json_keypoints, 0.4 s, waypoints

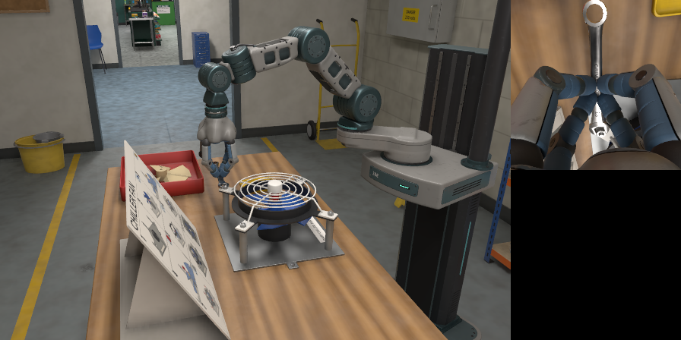R 628 -187 117, 0 0 -100, -38 93 0, 9, tips 0 -13 155, 15 0 155, 0 16 156, -11 0 157. Base. Camera 1180 838 597, -51 -77 -38, -83 55 -1
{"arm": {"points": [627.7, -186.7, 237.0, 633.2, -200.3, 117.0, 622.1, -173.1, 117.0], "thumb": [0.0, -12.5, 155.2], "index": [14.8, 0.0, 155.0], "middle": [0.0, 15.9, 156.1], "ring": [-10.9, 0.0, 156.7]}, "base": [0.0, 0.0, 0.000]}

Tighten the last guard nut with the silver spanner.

{"arm": {"points": [606.9, -172.8, 237.0, 607.8, -182.8, 117.0, 605.8, -162.9, 117.0], "thumb": [0.0, -0.1, 147.9], "index": [-5.3, 0.0, 142.5], "middle": [0.0, -7.3, 141.7], "ring": [14.4, 0.0, 140.2]}, "base": [0.0, 0.0, 0.001]}
